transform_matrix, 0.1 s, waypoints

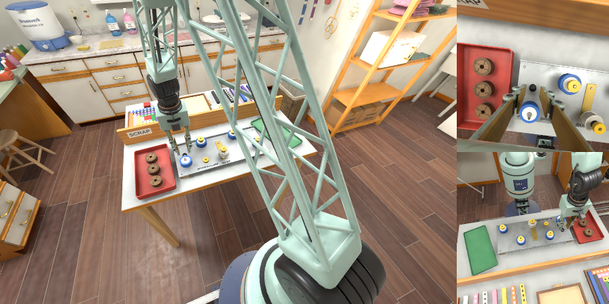R 672 204 55, 0 0 -100, 0 -100 0, 40. Camera 53 184 707, 61 -22 -76, -33 -94 0
matrix: 1.000 -0.003 -0.004 0.672 -0.003 -1.000 -0.001 0.204 -0.004 0.001 -1.000 0.055; gripper: 0.040

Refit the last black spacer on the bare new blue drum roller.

matrix: 1.000 0.000 0.000 0.672 0.000 -1.000 0.000 0.204 0.000 0.000 -1.000 0.034
